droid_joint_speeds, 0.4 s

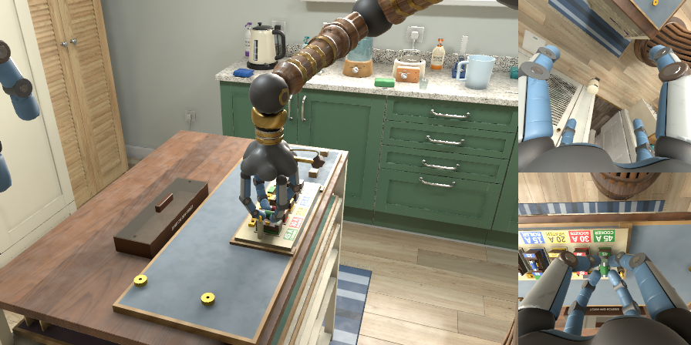R joints 39 68 -114 113 59 -78 29, 515 -78 90, 0 0 -100, 60 80 0, 25, tips 0 -23 179, 22 0 179, 0 22 179, -23 0 178. L joints -19 101 81 112 -104 -94 -5, 522 553 510, 0 0 -100, 0 -100 0, 195, tips 0 110 179, 110 0 179, 0 -110 179, -110 0 179. Torso joints 566. Base. Camera 92 719 664, 44 -77 -46, -87 -48 -2

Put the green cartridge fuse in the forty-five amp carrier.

[0.00, -0.01, -0.01, -0.01, -0.01, 0.01, 0.00, 0.95, 0.000, 0.000, 0.000, 0.000, 0.000, 0.000, 0.000, 0.000, 0.000, 0.000, 0.000, 0.000, 0.00, 0.00, 0.00, 0.00, 0.00, 0.00, 0.00, 0.00, 0.000, 0.000, 0.000, 0.000, 0.000, 0.000, 0.000, 0.000, 0.000, 0.000, 0.000, 0.000, 0.000, 0.000, 0.000, 0.000]
